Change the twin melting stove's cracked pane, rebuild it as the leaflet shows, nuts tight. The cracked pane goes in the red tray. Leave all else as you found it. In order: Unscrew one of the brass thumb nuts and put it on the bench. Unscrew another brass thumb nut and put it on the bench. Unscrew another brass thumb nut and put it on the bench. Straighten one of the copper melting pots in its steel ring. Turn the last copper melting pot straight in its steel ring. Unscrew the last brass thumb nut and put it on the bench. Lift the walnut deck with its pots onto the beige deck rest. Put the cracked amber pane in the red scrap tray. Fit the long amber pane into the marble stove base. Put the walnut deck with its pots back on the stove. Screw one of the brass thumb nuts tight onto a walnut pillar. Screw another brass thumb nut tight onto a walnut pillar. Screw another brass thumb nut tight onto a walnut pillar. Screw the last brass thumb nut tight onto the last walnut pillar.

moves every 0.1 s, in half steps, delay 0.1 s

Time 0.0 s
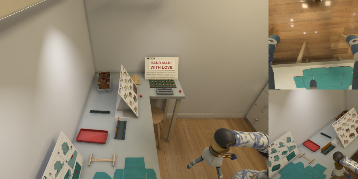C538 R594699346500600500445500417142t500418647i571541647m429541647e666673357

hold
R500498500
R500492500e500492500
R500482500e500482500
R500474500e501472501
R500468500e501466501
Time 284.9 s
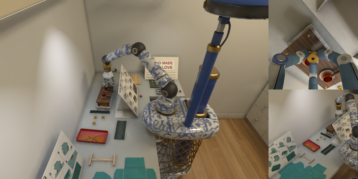C538 R449716539500600500534500406020t500482646i515509646m485509646e510615501

R515500532500484500500
R506498513501492501500t500506498i493496497m508497497
R503498503t500505498i495497498m506498498
hold
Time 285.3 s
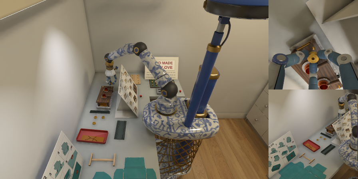C538 R452716545500600500545500411020t500482646i516509646m485509646e513616506

R500500500m506497497
Ri494496497
hold
R500506500
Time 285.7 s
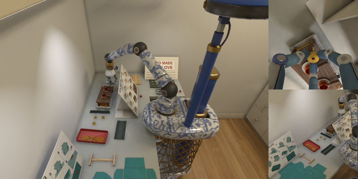C538 R452716545500600500544500410020t500482646i516509646m485509646e513616506

R501520501
R503526503
R503524503
R501520501
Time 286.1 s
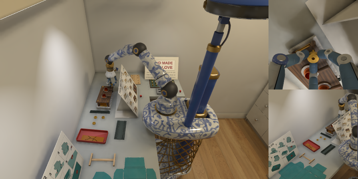C538 R452720545500600500544500410020t500482646i516509646m485509646e512618507

R500514500
R500510500
R499508501
hold
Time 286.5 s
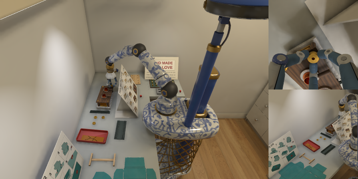C538 R452723545500600500544500410020t500482646i516509646m485509646e512619508

R499502499
R501502499
R504502499t500504498
Ri493495497m507496497
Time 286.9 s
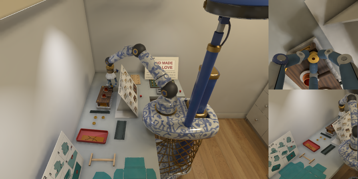C538 R452724545500600500544500410020t500482646i516510646m485510646e511620508

R503500503i494496497m506497497
Rt500506498i493496497m508497497
R501502501t500506497i492495496m509496496
R500502500t500507497i491494495m510495495
hold
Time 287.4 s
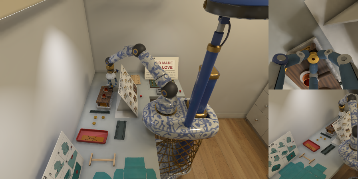C538 R452724545500600500544500410020t500483645i515510646m485510646e512620508

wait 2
R499502501499504499500
R499502501499522499500
R501502501500548500500
R501502501500576500500
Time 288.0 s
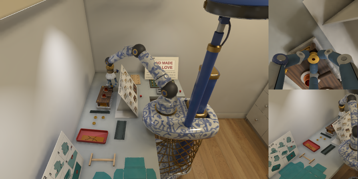C538 R452724545500600500538499407020t500483645i516510646m485510646e511620508

R500502500501598499500e477498475
R500502500501608499500
R500502500500610500500
R501502501500610500500
